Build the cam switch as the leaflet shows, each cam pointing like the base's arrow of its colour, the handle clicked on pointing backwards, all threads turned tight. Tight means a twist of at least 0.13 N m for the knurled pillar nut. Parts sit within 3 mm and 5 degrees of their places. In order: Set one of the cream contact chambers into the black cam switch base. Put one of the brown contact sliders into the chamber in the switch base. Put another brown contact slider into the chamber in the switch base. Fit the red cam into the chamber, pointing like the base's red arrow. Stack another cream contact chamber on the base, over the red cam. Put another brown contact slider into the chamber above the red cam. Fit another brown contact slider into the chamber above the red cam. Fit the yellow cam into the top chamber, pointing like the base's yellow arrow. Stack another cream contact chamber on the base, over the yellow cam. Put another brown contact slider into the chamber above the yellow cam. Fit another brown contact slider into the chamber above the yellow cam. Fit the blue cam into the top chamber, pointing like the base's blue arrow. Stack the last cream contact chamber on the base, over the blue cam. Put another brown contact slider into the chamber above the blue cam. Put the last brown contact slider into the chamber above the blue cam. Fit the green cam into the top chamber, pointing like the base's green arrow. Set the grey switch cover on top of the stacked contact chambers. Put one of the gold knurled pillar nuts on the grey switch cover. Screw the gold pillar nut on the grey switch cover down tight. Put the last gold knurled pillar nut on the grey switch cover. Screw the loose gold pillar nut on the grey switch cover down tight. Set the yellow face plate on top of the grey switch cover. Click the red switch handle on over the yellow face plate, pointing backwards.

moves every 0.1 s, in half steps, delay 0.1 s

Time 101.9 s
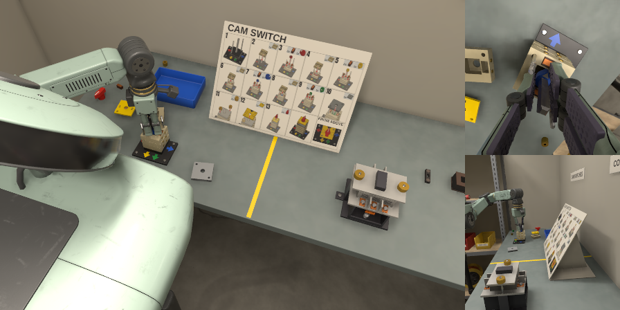C553 R453697419500600500514500401016e376645371

hold
hold
R501486499
R501458499
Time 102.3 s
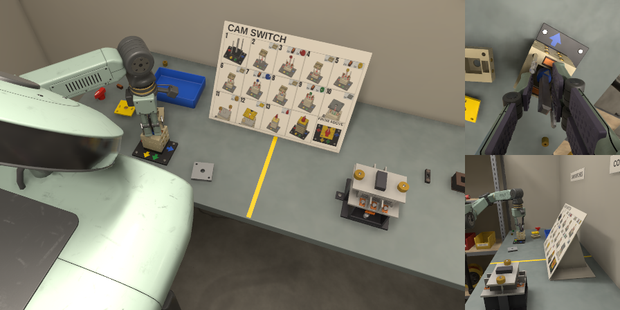C553 R453697419500600500514500401023e376645371

R500432500
R500418500
R504408507499492501540
R508398517499476501540
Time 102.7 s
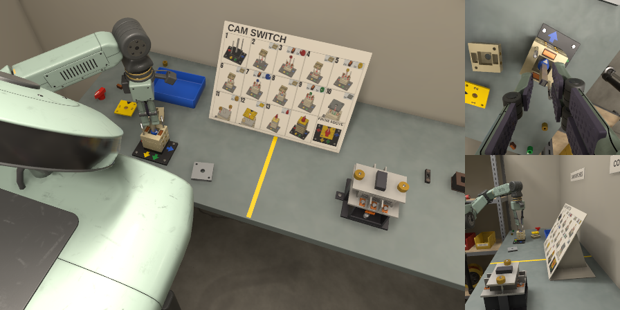C553 R453683419500600501515500401023e378640370

R516426542500452500540e537464532
R530480572500424500540e543478550
R532540592500408500534e543500563
R528572593500400500500e536516561
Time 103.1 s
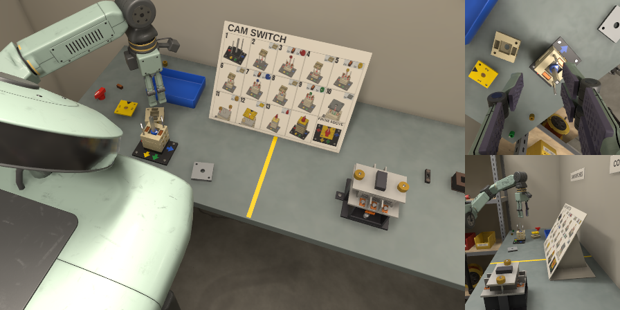C553 R457672429500600500552500415051e385632375

R509588581500400500500e522526545
R482596570503398500500e501546531
R456600550503404500500e481552509
R440600530503412500500e467550490
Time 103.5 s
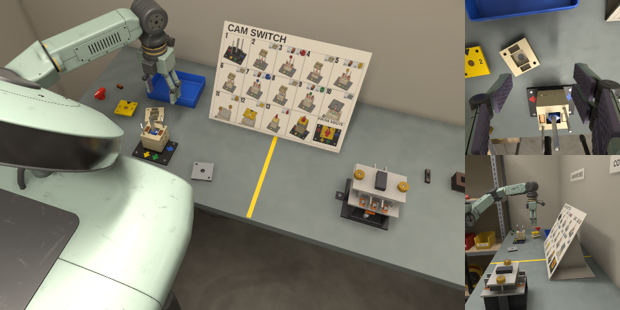C553 R457689445500600500595500469072e390636385

R444594513501432499500e468534480
R469576504501464499500e478528488
R487552501501486501500e489522497
R497526500e496514501
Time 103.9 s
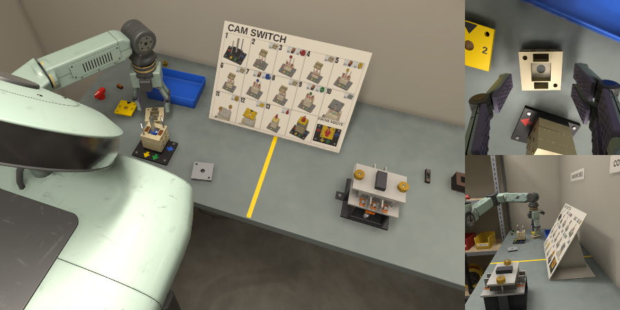C553 R448707448500600500600500508072e385644383

Re499502499
hold
hold
R500508500
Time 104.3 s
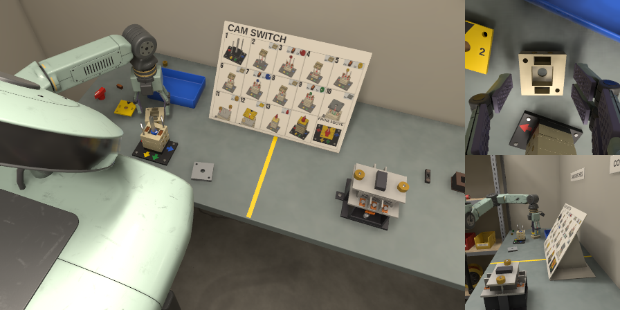C553 R448708448500600500600500509072e384646383

R500516500
R500520500
R500516500
R500510500
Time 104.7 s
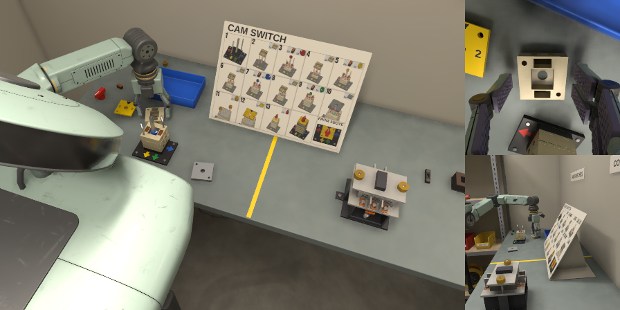C553 R448711448500600500600500509072e384647384

R500506500500500500482
hold
R500502500
hold
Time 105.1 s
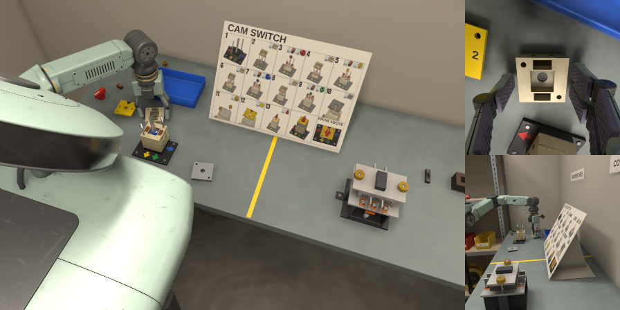C553 R448713448500600500600500509063e384648384

hold
hold
R500496500
R500472500
R500442500500494500500
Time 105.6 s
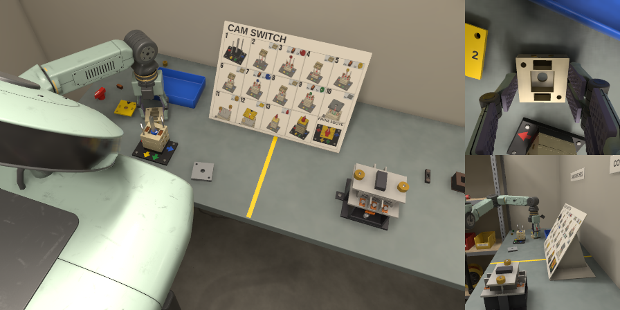C553 R448712448500600500600500509058e384648384

R501412499500478500500
R507394499500458500500
R516384499500442500500e520460501
R526386496500434500500e524462505
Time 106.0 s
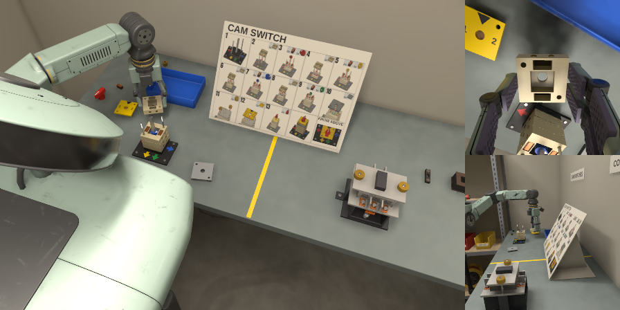C553 R448697448500600500597500523058e386639382

R548410484499430499500e529468514
R564432469500428500500e530468516
R546456437500428500500e503486494
R510470407499430499500e472494460
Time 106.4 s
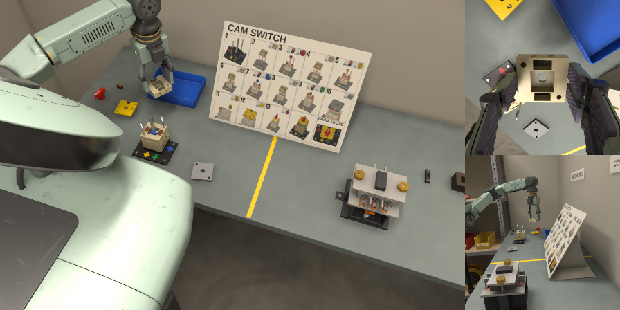C553 R457677444500600501575500566058e391632384

R476484393499436499500e449512441
R464494398497446500500e445520439
R470514422497464500500e456524451
R480528454497484500500e471518467
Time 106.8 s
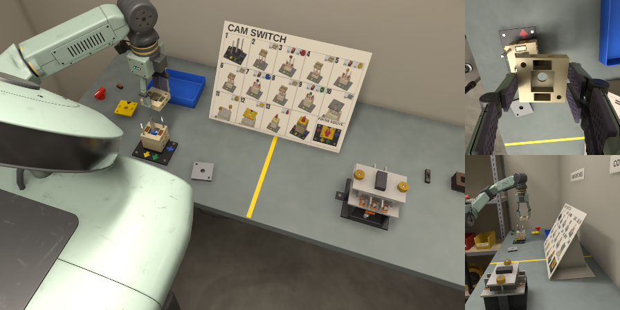C553 R456673425500600501538499592058e383633374

R491524478
hold
hold
hold
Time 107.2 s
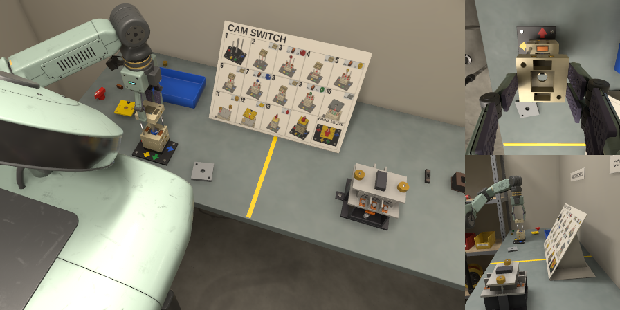C553 R453677418500600500532500595058e380635370

R499508501
R499516501
R499524501
R500522500
R500522500
